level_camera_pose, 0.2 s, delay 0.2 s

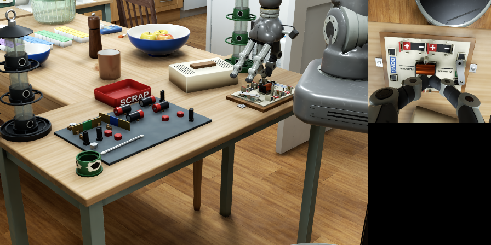R 265 549 1594, 1 100 1, -71 2 -71, 0, tips 0 -13 176, 30 124 157, 0 8 179, -30 124 157. Base. Camera 1403, 0 42 91, 100 -1 0
R566637649501600501429502429000t500500500i500500500m500500500r500500500 B500500500

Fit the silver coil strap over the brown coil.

R564637647509599492431501427014t500491499m500511499r500501499
